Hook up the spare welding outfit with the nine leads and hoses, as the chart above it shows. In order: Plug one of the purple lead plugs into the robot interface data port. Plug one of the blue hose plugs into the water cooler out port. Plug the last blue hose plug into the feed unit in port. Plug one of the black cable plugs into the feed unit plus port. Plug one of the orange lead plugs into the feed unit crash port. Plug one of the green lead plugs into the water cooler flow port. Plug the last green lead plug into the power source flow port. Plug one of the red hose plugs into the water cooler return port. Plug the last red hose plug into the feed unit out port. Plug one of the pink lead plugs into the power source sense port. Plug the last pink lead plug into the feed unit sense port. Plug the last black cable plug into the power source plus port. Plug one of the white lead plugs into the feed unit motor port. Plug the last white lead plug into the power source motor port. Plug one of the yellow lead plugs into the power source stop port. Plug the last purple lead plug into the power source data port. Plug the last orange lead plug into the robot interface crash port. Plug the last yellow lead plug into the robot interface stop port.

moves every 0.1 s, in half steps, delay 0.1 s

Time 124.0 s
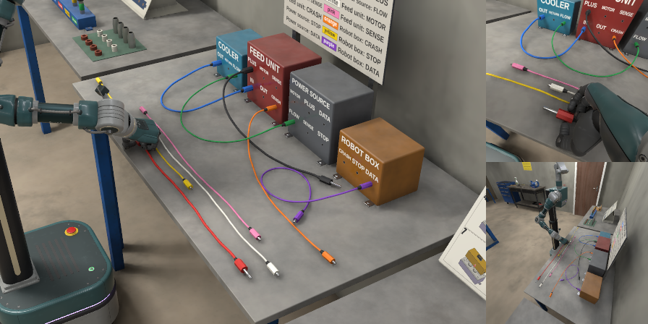C534 R430746628479590537587500550013t517527606i517567608m506543574r490540566l479539560e342686582

hold
Rt500502500i500495500
Ri500495500
Rt500502500i500495500
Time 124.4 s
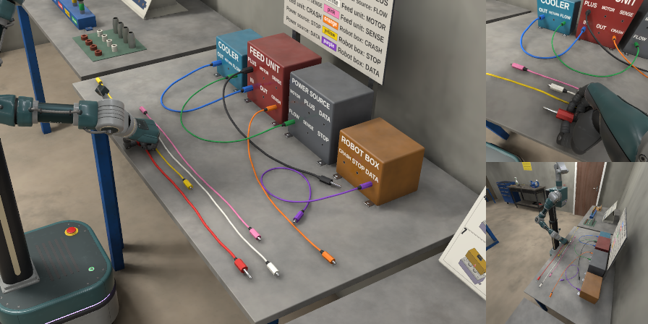C534 R430746628479590537587500550007t517531606i518562608m506543574r490540566l479539560e342686582

Rt501503499i501495498r500500499
Rt502514494i503486492m500500498r500500497l500501498
Rt503522487i505478485m501500497l501500497
Rt503524485i505477484m501500497r500500497l501500497
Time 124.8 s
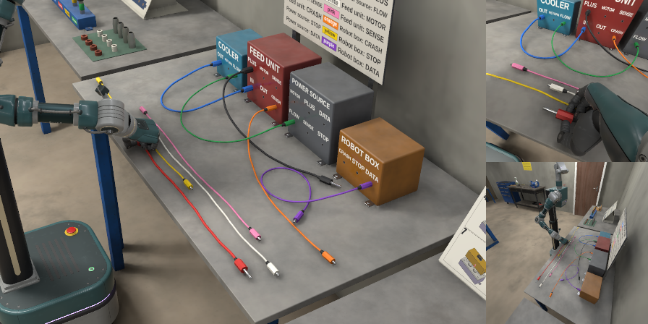C534 R430746628479590537587500550004t518532606i518560608m506543574r490540565l479539559e342686582

Rt503524485m500500497r500500497l501501497
Rm500500497r500500497l501500498
Rt503524485i505477484m500500497r500500497l500500498
Rm500500497r500500497l500500498
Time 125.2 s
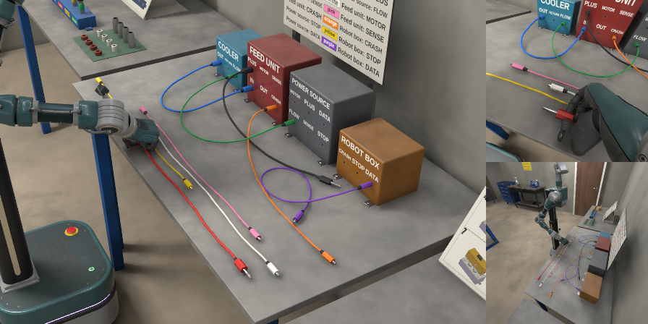C534 R430746628479590537587500550003t518533606i518560608m506543569r490540561l479540555e342686582

hold
Rt503524484i505476483m500500497r500501497l500501498e507492485
Re521470454
Re532450431
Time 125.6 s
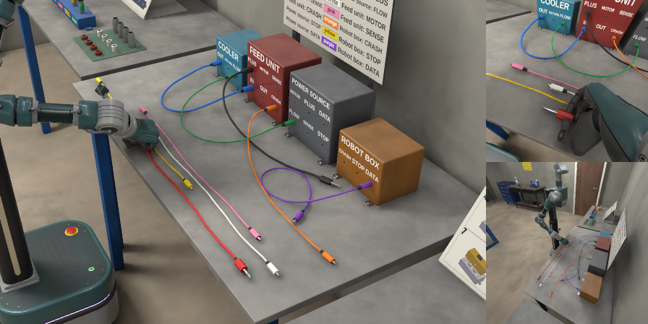C534 R430746628479590537587500550003t518534606i518560608m506543566r491540558l479540553e343683578

R500500500m500501498r499501499l500501499e542442425
Re549440432
Re553440437
R500500500m500501499r500502499l500501499e559438445
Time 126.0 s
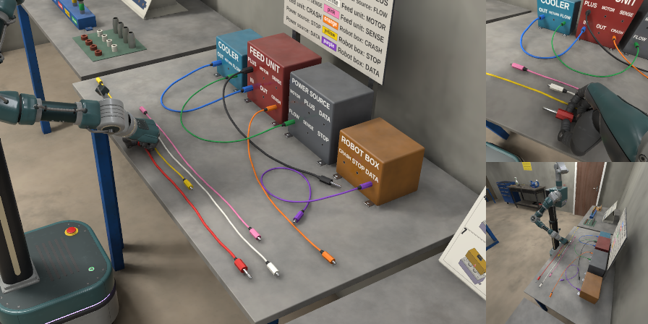C534 R430746628479590537587500550003t518534606i518560608m506544564r490541557l478541552e350674566

Re566438451
Re570438459
Re573440467
Re575442475
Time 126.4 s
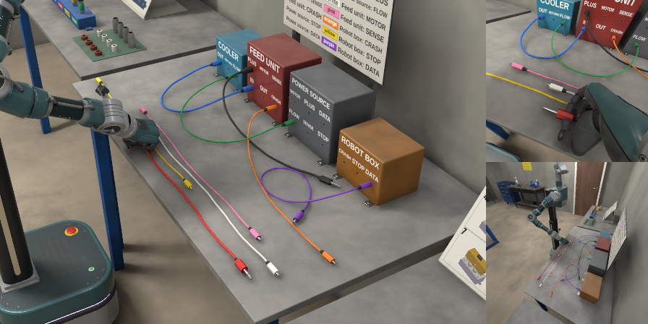C534 R430746628479590537587500550004t518534606i518560608m506545563r490543556l478542551e367657554

Re574448485
Re568454492
Re553466498
Re535478501
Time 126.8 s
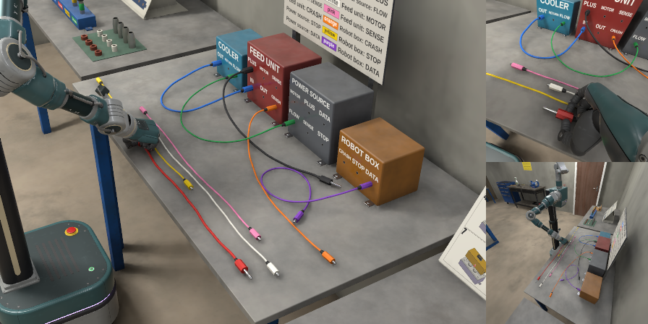C534 R430746627478590537587500550004t518534606i518560608m506545563r490543556l478542551e383646551

hold
Re510496501
R499498504
hold
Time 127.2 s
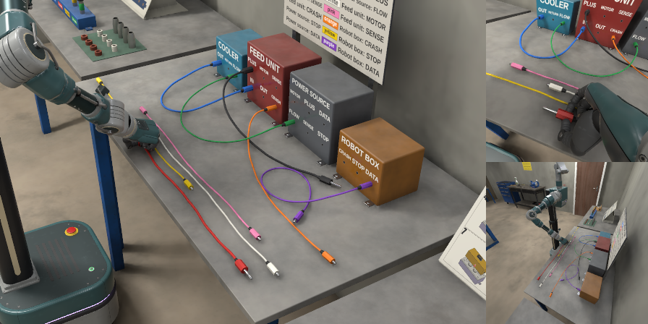C534 R430746627478590537587500550004t518534606i518560608m506545563r490543556l478542551e387643551

R499494504
R499482504
R496468513
R482456536500508500500e556446507
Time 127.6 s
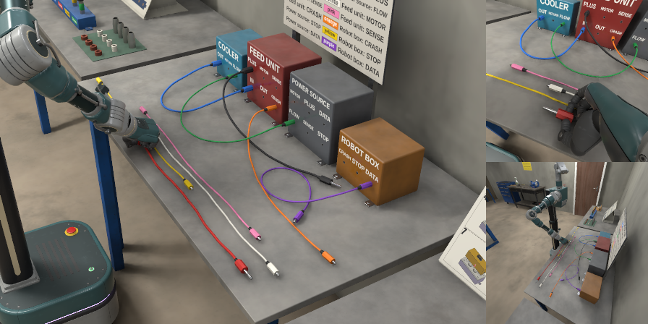C534 R430743627478590537587500550004t518534606i518560608m506545563r490543556l478542551e390639551

R470454562500516500500e572452518
R460462573498520499500e546488519
R459470577498524499500
R450472587499528502500
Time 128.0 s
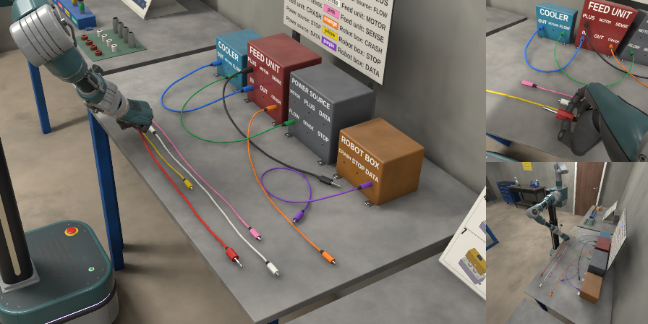C534 R425736638482590539591500541004t518534606i518560608m506545563r490543556l478542551e400633553

R442472597501532504500
R438472604499534502500
R440470605499536502500e412654546
R440470605499538502500
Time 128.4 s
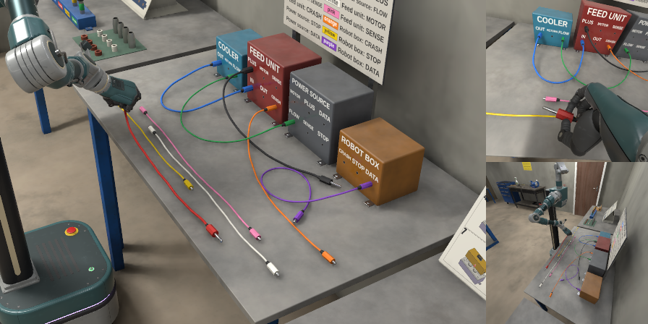C534 R413729661491590542599502516004t518534606i518560608m506545563r490543556l478542551e386663560

R440472605499540502500
R445472608499542502500
R454472611499542502500
R490480606501542504500
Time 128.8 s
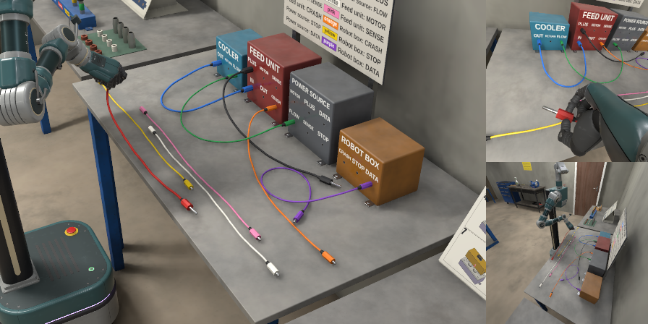C534 R402722683502590544599504486004t517534606i518560608m506545563r490543556l478542551e364694588

R535488597501542504500
R576500572501542503500
R602512543501542503500
R613518521501542503500
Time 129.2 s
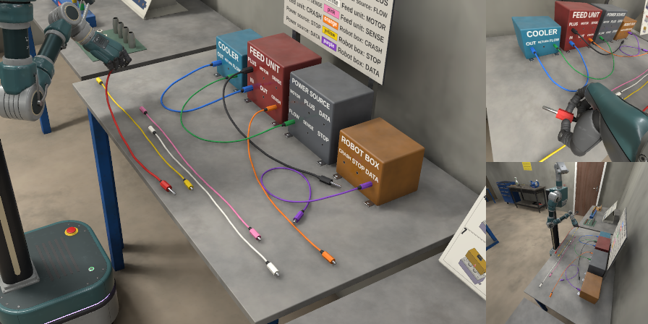C534 R409721700512590542592507460004t517534606i518560608m506545563r490543556l478542551e361703612

R615518515502540501500
R613518515502538501500
R613518515502538501500
R615518513502538501500
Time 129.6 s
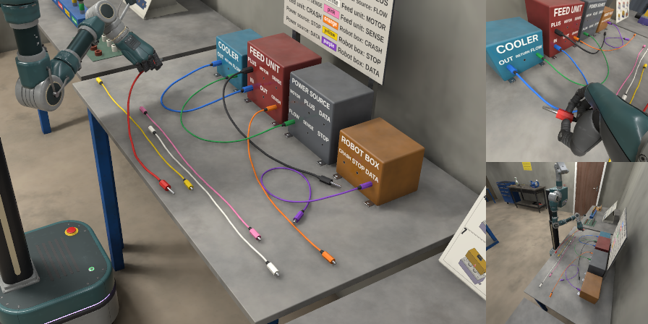C534 R437725703523590538573509433004t517534606i518560608m506545563r490543556l478542551e371705634

R615520513500534500500e566484571
R607524515500530500500e576478558
R598528516502528501500e579474548
R575530515503520499500e564478535
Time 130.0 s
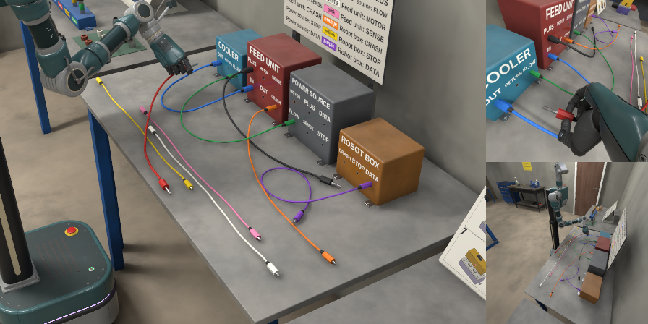C534 R459729706530590533557510419004t517534606i518560608m506545563r490543556l478542551e382702644

R546530514501508498500
R518522508
hold
hold
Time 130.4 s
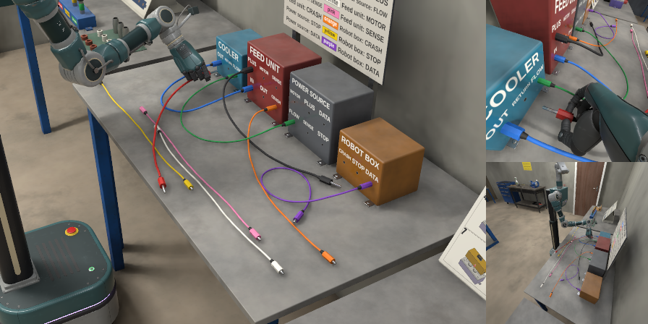C534 R471736708533589530550511414004t517534606i518560608m506545563r490543556l478542551e391698649

hold
hold
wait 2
R496498501
hold
